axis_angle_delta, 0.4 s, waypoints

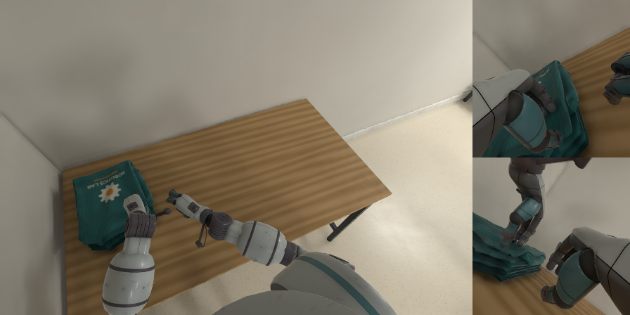R 629 -107 84, 68 22 -70, 66 22 72, 34, tips 21 31 153, 30 85 155, 6 85 154. L 672 28 97, 19 1 -98, -98 -7 -20, 40, tips 21 -28 153, 30 -88 155, 6 -88 155. Base. Camera 107 -27 1080, 47 -37 -81, -58 -81 3

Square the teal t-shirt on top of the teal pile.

right position: 0.0 0.0 0.0; thumb: 0.0 0.0 0.0; index: 0.0 0.0 0.0; middle: 0.0 0.0 0.0
left position: 0.0 0.0 -1.1; gripper: 4.0; thumb: 0.0 -0.1 0.0; index: 0.0 0.0 0.0; middle: 0.0 0.0 0.0
base: 0.0 0.0 0.0
